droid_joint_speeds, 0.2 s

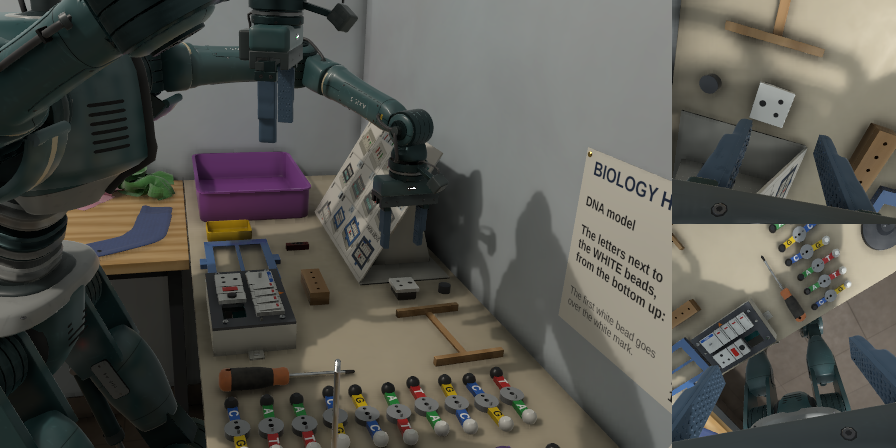R joints 119 25 -87 107 -60 97 -96, 349 -50 389, 0 0 -100, 0 -100 0, 110. L joints 92 43 -107 83 -87 75 -25, 524 255 119, -1 0 -100, -91 -42 1, 55. Torso joints 411. Base. Camera 500 -862 562, -8 93 -35, 99 10 4

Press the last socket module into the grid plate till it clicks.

[0.00, 0.00, 0.00, 0.01, 0.00, 0.00, 0.00, 0.00, -0.23, -0.08, -0.02, -0.28, -0.08, -0.21, -0.64, 0.50, 0.000, 0.000, 0.000, 0.00]
